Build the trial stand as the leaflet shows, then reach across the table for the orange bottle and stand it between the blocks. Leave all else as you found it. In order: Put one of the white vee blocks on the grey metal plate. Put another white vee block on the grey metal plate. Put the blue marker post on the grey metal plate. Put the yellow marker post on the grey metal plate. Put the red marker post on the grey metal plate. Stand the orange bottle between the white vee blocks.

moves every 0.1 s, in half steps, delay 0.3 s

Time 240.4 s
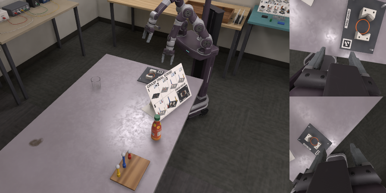C541 R506762750469594484454500589074e573677794 L557804716486595471409499541074e591686730

hold
hold
hold
L504500500
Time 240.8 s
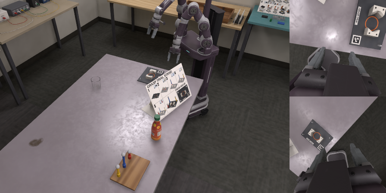C541 R515754752469594484454500589074e583672800 L568801717486595471409499541074e601682731

hold
R503496501
hold
R503498501
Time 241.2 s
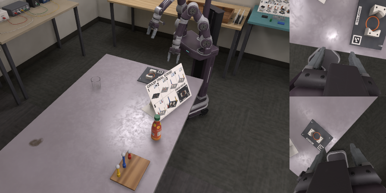C541 R515754751470594484454500589074e583672800 L568802717487595471409500541074e601682731

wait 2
B500501500
B499505500
B496512500
B494520500
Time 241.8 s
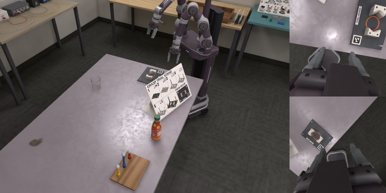C541 R515754752470594484454500589074e583672800 L568802717487595471409500541074e601682731

B492527500
B490534500
B488541500
B487546501
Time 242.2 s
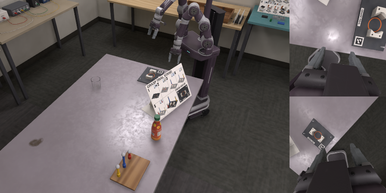C541 R517754749470594484454501589074e587672796 L571802715487595471409500541074e604682727

B485552501
B483557500
B482561500
L504498498501500502500 B482563501
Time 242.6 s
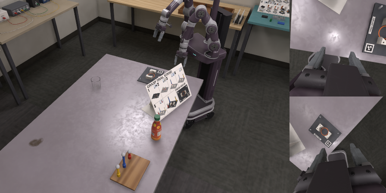C541 R531754735470594484454500589074e599672784 L585802700487595471409500541074e617682714

B481565501
B481567500
B481567500
B481566500
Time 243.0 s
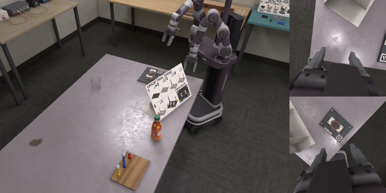C541 R551754715470594484453500588074e619672764 L605802681487595471409499540074e637682695

B480566501
B481564501
B483561500
B484557500
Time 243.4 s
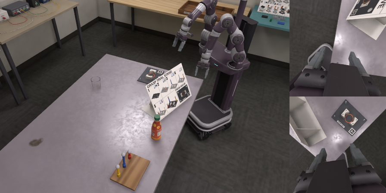C541 R572754693470594484453500588074e640672742 L626802659486595472409499540074e658682673

B485551500
B486547500
B488541501
B490534501
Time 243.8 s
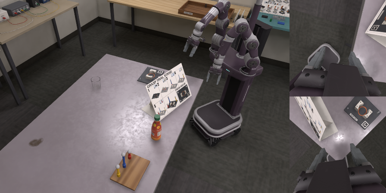C541 R593754673469594484453500588074e660672722 L646802639486595472408499540074e678682653

B492527500
B494520500
B497512500
B499505500
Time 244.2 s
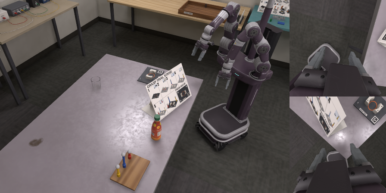C541 R606754659469594484453500588074e674672709 L660802625486595472408499540074e692682640

B502502499
B507504499
B512507498
B517510497
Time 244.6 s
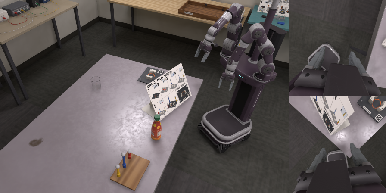C541 R611754655469594484453500588074e678672704 L664802621486595472408499540074e696682635

B522513496
B527516495
B531519494
B536522493
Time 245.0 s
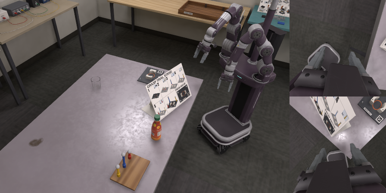C541 R608754652469594484454500589074e676672700 L661801617486595471409499541074e693682630

B540524493
B543526492
B547529491
B550530491
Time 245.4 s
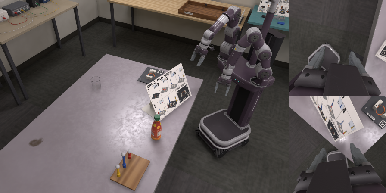C541 R600754642469594484455500589074e668672687 L653801606486595472409499542074e684682617

B554532491
B556534490
B557535489
B560536489
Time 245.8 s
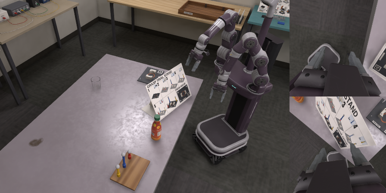C541 R586754623469594485458500591074e656672668 L638801585485595472411499545074e671682598

B561536489
B562537489
B563538489
B562537489
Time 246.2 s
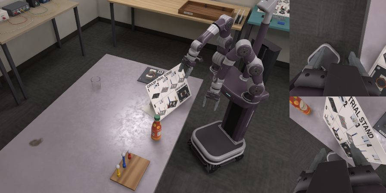C541 R572754604468594486460500592074e641672644 L622802565484595473412499547074e653682574

B562537488
B562537488
B561536489
B558535490
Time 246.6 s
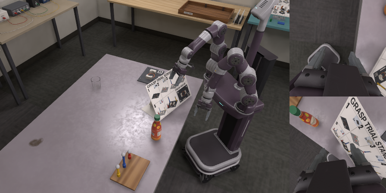C541 R550754579468594487464500593074e623672620 L600802538483595473414499550074e633682549

B556534490
B555533490
B552531490
B549530491
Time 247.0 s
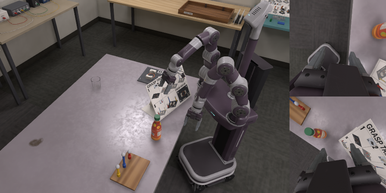C541 R531754558468594489467500594074e605672596 L579802516483595474415499553074e613682525

B546528492
B542525492
B538522493
B534521494
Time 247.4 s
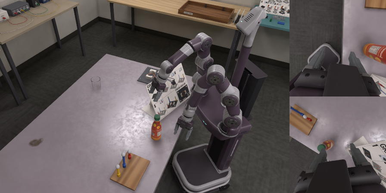C541 R514754541467594490470500595074e590672577 L561802497482595474417499556074e595682505

B529518495
B525515495
B520512496
B515509497
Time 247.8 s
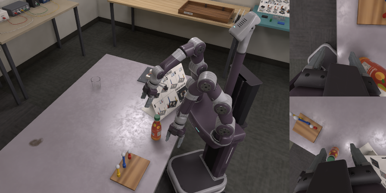C541 R501754528467594490472500596074e577672562 L546802483481595475418499558074e581682491

B510506498
B505503499
hold
hold
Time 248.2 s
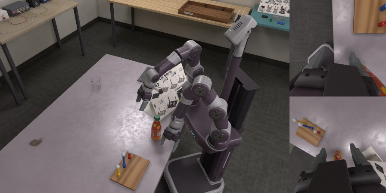C541 R494754521467594491473500596074e571672555 L539802476481595475419499559074e574682483

hold
hold
hold
hold
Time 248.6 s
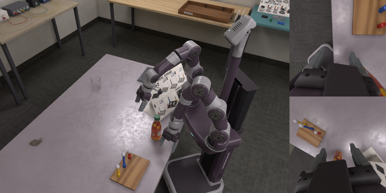C541 R493754521467594491473500596074e570672554 L538801475481595475419499559074e573682482

hold
R492514464500492500476 L472490469500508500500
R478532426502484499500 L442480439500518500500
R472540409501480497500 L430478425500520500500
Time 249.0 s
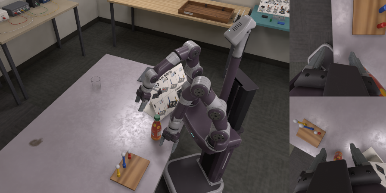C541 R493754521467594491473500596074e570672554 L538802475481595475419499559074e572682482

R473540411501480497500 L430478425500520500500
R474538415500478500500 L432476428498522501500
R477538416498478501500 L432474428498522501500
R477536416498480501500 L432474428498520501500
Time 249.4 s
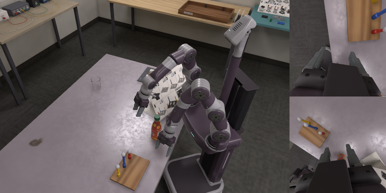C541 R489759511468594489466499594050e561675547 L530799467479595477424499566074e570681475

R474538413498480501500 L430476427497520504500
R474538413498480501500 L430476427497520504500
R474538415498480501500 L431474427498520501500
R475538416498480501500 L432474428498520501500
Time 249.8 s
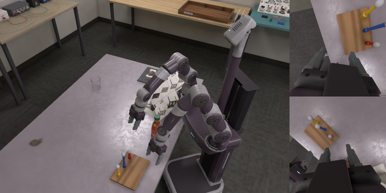C541 R483769489472595485450499587050e549682535 L513794449476595482437499578074e567682465

R475540421498480501500 L430474429497522504500
R479550439498486501500 L430476429497522504500
R481558460 L435478434497518504500
R490538483498498501500 L460486459497512504500
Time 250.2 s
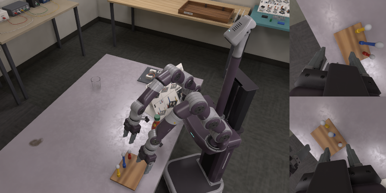C541 R477777471475595481438499578050e540694523 L498789433472595485450499587074e562687456

R496512497 L488492488
hold
R504496503
hold
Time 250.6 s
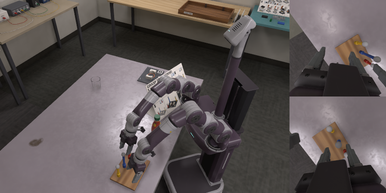C541 R472788461477595480433499574050e534705515 L485786419469594488462499593074e557693449

L500500500
R499500503 L498500501
R497498504
hold
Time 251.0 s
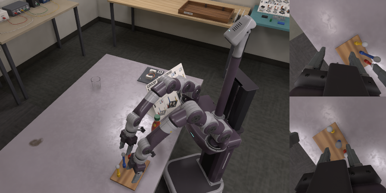C541 R473788461476595479433500574050e534705515 L485785419468594488463500593074e557693449

hold
hold
R496520500498498501500
R491542495
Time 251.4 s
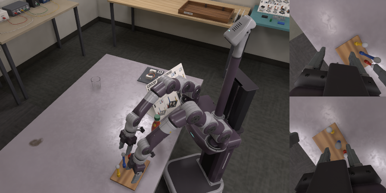C541 R472788461476595479433500574050e534705515 L484786419468594488463500593074e557693449

R490544494
R493536495
R493532495
R494530496
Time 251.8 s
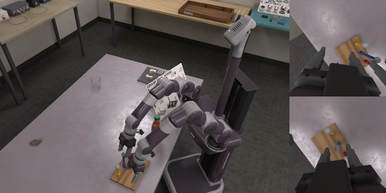C541 R470794460476595478432500573050e532708514 L484786419468594487463500593074e557693449

R497516499
hold
L502498504
R501498502
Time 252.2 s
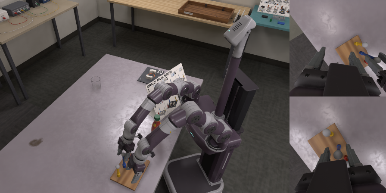C541 R469801459476595478432500573050e530714512 L484786419468594487463500593074e557693449

hold
R501498502500500500460 L501498502500500500476
R501498502500500500460
R503498501500500500460
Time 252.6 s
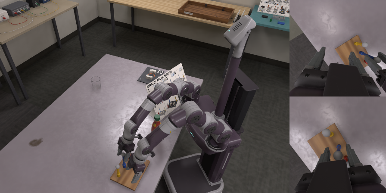C541 R469802459476595478432500573050e530714512 L485786419468594488463500593074e557693449

R504498503500500500476
R502494504
R501478502
R501460502
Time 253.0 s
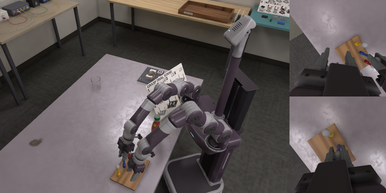C541 R469802459476595478432500573022e530715512 L484786419468594488463499593050e557693449

R503440505498502501500
R504422509 L500498504500502500500
R504408518497502504500 L487500524500514500500
R504400527494504505500 L473502542500526500500
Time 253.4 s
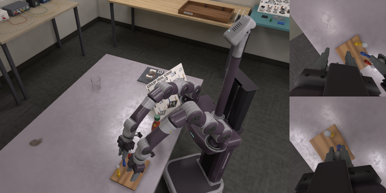C541 R469796459476595478432500574022e530712513 L484786419468594488463499593050e557693449

R505396533493504508500 L467502551500532500500
R506396535494504510500 L466502554500532500500
R507396532492504511500 L467502551499532503500
R507394532490504511500 L467502551499532503500
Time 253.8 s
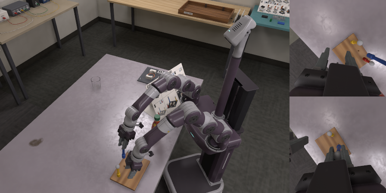C541 R469776463472593475434500575022e535701518 L480786425467594492475500597050e555694450

R505394533488504512500 L468504549500532504500
R505394533489506514500 L469510546502530504500
R505394533488506517500 L470528534501522502500
R505396538488506517500 L472544520
